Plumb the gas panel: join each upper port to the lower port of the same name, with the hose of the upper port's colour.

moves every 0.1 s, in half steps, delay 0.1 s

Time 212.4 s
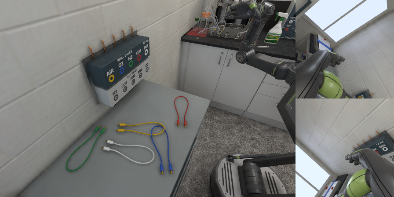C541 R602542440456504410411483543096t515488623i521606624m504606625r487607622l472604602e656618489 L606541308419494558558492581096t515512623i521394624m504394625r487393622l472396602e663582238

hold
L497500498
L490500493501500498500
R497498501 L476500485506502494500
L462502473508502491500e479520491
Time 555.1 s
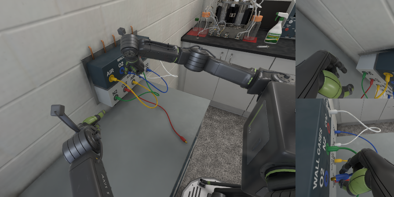C541 R469600420445580524574534558002t511534624i520558626m506545562r490543556l478541551e547577402 L448601345529527592579439493017t515476624i515431625m507457574r490460566l479461559e497571235

hold
Rt508520493
hold
hold
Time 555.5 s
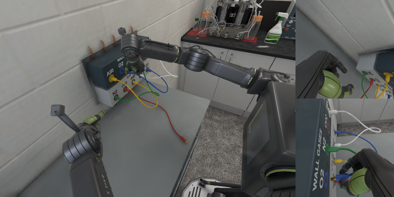C541 R469600420445580524574534558002t511534624i520558626m506545562r490543556l478541551e547577402 L448601345529527592579439493017t515476624i515431625m507457574r490460566l479461559e497571235

R510498507 L506496509500502500500 B500500503
R516498515500504500500 L507496519 B500500507
R523498524500506500500 L510498528500504500500 B500500512
R528498527500506500500 L512498534500506500500 B500500516
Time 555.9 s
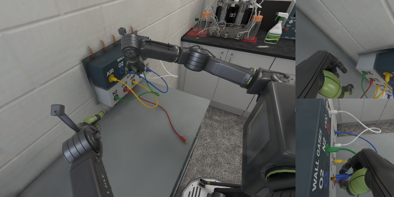C541 R469600420445580524574534558002t512534624i520558626m506545562r490543556l478541551e547577403 L448601346529527592579439493017t515476624i515431625m507457574r490460566l479461559e497571236

R532498532500506500500e523494531 L511498538500508500500 B500500518
R533498533500508500500e523486531 L512498541500508500500 B500500519
R533496533500508500500e524488530 L513498542499508502500 B500500519
R529498528500506500500e515492524 L512496536499506502500 B500500517
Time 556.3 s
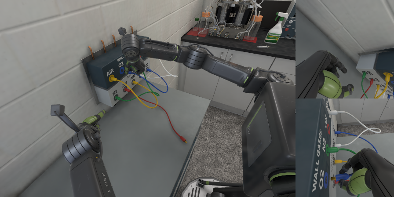C541 R469600420445580524574534558002t512534624i520558626m506545562r490543556l478541551e547576408 L448601346529527592579439493017t515476624i515431625m507457574r490460566l479461559e499571237

R523498524498506499500e514494516 L510498528500506500500 B500500514
R515496517e511494509 L507496519 B500500509
R509498508500502500500 B500500504
L503496502
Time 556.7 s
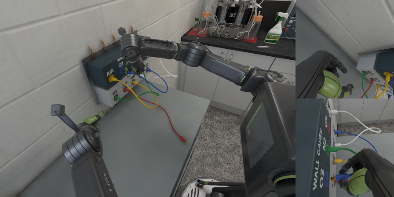C541 R469600420445580524574534558002t512534624i520558626m506545562r490543556l478541551e546575410 L448601345529527592579439493017t515476624i515431625m507457574r490460566l479461559e500572237

hold
hold
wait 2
R499498502498504496500
R494496501495508492500
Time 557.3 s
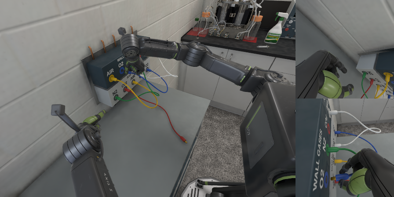C541 R469600420445580524574533558002t512534624i520558626m506545562r490543556l478541551e546575410 L448601346529527592579439493017t515476624i515431625m507457574r490460566l479461559e500572237

R490496501494510491500
R489496502495508492500
R491496506499506494500
R494496506
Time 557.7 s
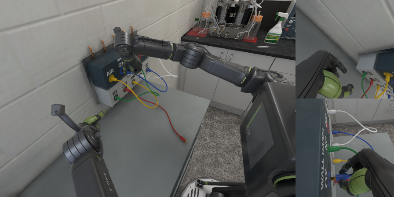C541 R467600421452584524580531552002t512534624i520558626m506545562r490543556l478541551e542573402 L448601346529527592579439493017t515476624i515431625m507457574r490460566l479461559e500572237

R497498505
R495498504
R493498503
R493500503
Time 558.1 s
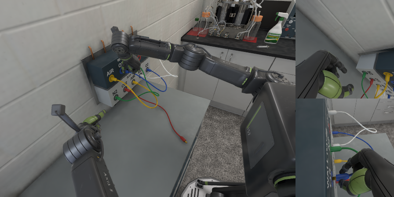C541 R466600422453585525581530551002t511535624i520558626m506545562r490543556l478541551e540572397 L449601345529527592579439493017t515476624i515431625m507457574r490460566l479461559e500571237

hold
R496500502t509518494
hold
hold
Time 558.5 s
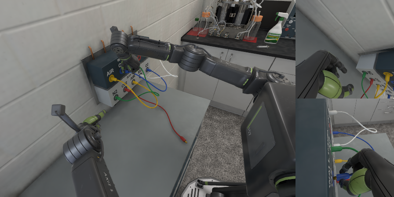C541 R465600422453585525581530551001t511536624i520559627m506545562r490543556l478541551e539572395 L449601345529527592579439493017t515476624i515431625m507457574r490460566l479461559e500572237

hold
hold
R496502502
R494504501
R493504503
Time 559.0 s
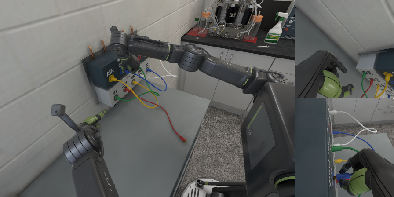C541 R465600422453585525581530551001t511536624i520559627m506545562r490543556l478541551e539572394 L449601345529527592579439493017t515476624i515431625m507457574r490460566l479461559e500572237

R492502505
hold
hold
hold
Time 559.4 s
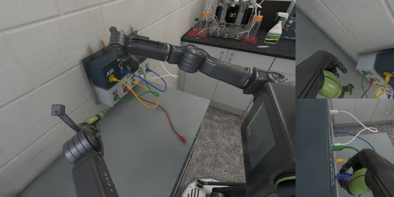C541 R464600422453585525581530551001t511536624i520559627m506545562r490543556l478541551e538571392 L449601345529527592579439493017t515476624i515431625m507457574r490460566l479461559e500572237

R502500501t507513496i499480492
R504498500500500500500t502504499i499494498
Rt500499500i501501500
R504498498t501498500i502503500
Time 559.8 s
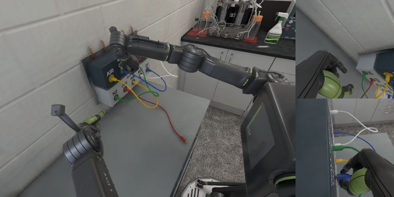C541 R464600422454585525581529551003t510535624i518560627m506545562r490543556l478541551e538571393 L448601346529527592579439493017t515476624i515431625m507457574r490460566l479461559e500572237

Rt501496500i501504500
Rt503492500i499507499m500499505r500499502l500499501
R507498500502498504500t503495500m500498507r500498506l501498505
R509500501505494508500i497503498m500499508r500499504l500499504
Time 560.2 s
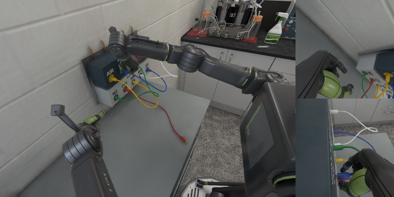C541 R464600422453585525581529551009t512531624i519565627m506545563r490543557l478541551e538571393 L448601345529527592579439493017t515476624i515431625m507457574r490460566l479461559e500572237

R512502500509490513500i497499499m500500506l500499503e526510560
R514504500511486516500m500500505r500500502l500500502
R514504500514482519500t501499500i499498500m500500502
R513504499515482521500m500500502r500500502l501500502
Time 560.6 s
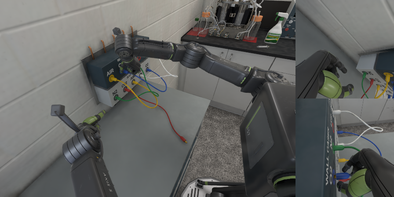C541 R465600422443578527573533560012t514528624i516567625m506543573r490541562l478539556e546575409 L448601345529527592579439493017t515476624i515431625m507457574r490460566l479461559e500572237

R513504499516482522500r500500502
R513504499516480522500r500500502l501500502
R513504499515480521500r500500502
R511506498515482521500e528534537
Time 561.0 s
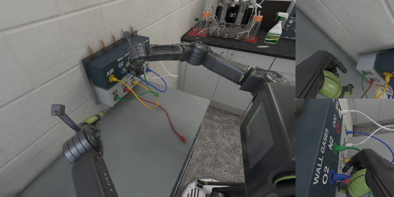C541 R466601421429565526560536572013t515527624i515566625m506543574r490541564l479539558e552578418 L448601346529527592579439493017t515476624i515431625m507457574r490460566l479461559e500572237

R510506499515482521500r500499501l500500501e526548533
R510504499516480522500r500499501e528548530
R512506500516482520500r500499501e531546529
R512504500514484519500e527538525
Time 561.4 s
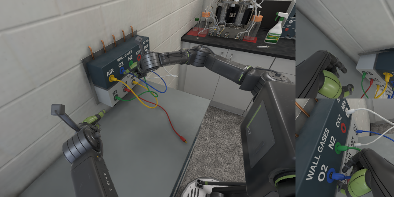C541 R468602421415548521541534585013t515527624i515566625m506543574r490540566l479539559e561589428 L448602346529527592579439493017t515476624i515431625m507457574r490460566l479461559e500572237

R507496500509488515500r500500501e521524516 Le498502503
R507504500506492509500
hold
hold
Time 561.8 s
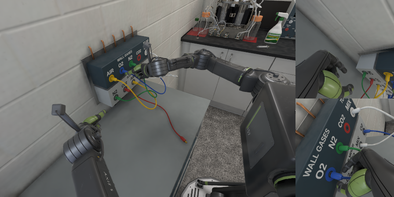C541 R469602421410539517531532590013t515527624i515566625m506543574r490540566l479539560e564592430 L449601346529527592579439493017t515476624i515431625m507457574r490460566l479461559e500572237

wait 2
Rl501499500
hold
R500498500
R498498499
hold
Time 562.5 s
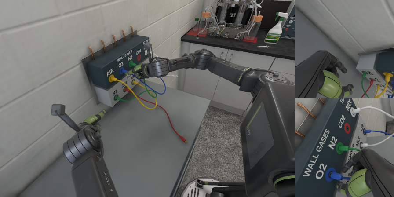C541 R469602421410539517531532590013t515527624i515566625m506543574r490540567l479538560e564592430 L449601346529527592579439493017t515476624i515431625m507457574r490460566l479461559e500572237

Rr500500499l500501500
R503498499
Rt500503500i500497500
R502498501
R499498502t500503500i500497500e494514494
Rt500503500i500496500
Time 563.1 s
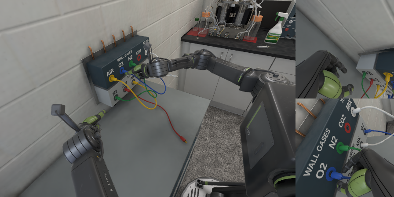C541 R469602421410539517531532590010t515529624i516564625m506543574r490540566l479539560e564592430 L448601346529527592579439493017t515476624i515431625m507457574r490460566l479461559e500572237

hold
R502502501502500501500t500503500i500496500
Ri500496500
Rt500498500i500496500
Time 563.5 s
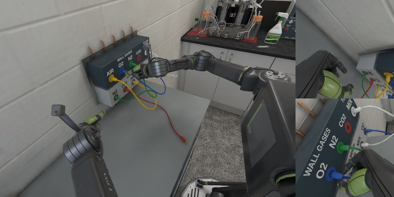C541 R468603421410539517531532590005t515532624i516561625m506543574r490540566l479539560e563594430 L448601346529527592579439493017t515476624i515431625m507457574r490460566l479461559e499571237

Rt500507498i501492497
Rt502521493i504480492m500500497r500500498l500500498
Rt504530488i506472486r500500497
Rt504529488i505472486m500500497r500500497l501500497
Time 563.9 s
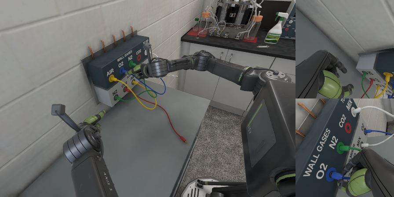C541 R468603421410539517531532590002t515534624i517558625m506543573r490540565l479539559e564594430 L449601346529527592579439493017t515476624i515431625m507457574r490460566l479461559e500571237

Rt504532485i505469483m500500497r500500497
Rt505533484i507468482m500500497r500500497l501501498
Rt505534484i507467482m500500497r500500497l500500498
Rt505536482i507465480m500500497r500500497l500500498
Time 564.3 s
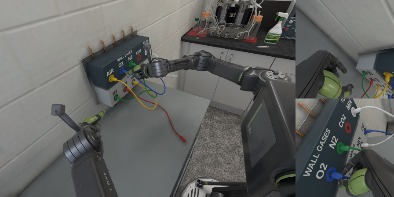C541 R468602421409539517531532590001t515535624i516557625m507544569r490540561l479540556e564594430 L449601346529527592579439493017t515476624i515431625m507457574r490460566l479461559e500571237

Rt506538480i508463478m500500497r500501497l500500498
Rt506539479i508462477m500500497l500501498
Rm500500497r500501498l500501498
hold
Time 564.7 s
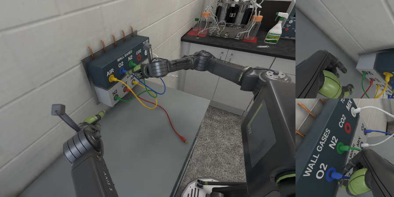C541 R468602421409539517531532590000t515536624i516558625m507544566r490541558l479540553e564594430 L449601346529527592579439493017t515476624i515431625m507457574r490460566l479461559e500571237

hold
Rm500501499r500501499l500501499
hold
R498496499
R496494500r499502499e491514492
R493492500e491514492
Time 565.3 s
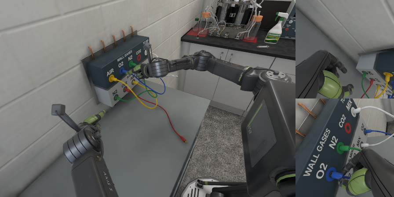C541 R468602421409539517531531590000t514536624i516558625m507545563r490542556l478542551e564594430 L449601346529527592579439493017t515476624i515431625m507457574r490460566l479461559e499571237

R489492502e489510491
R485490505e489510491
R480492506e489510491
R476494508e485514486
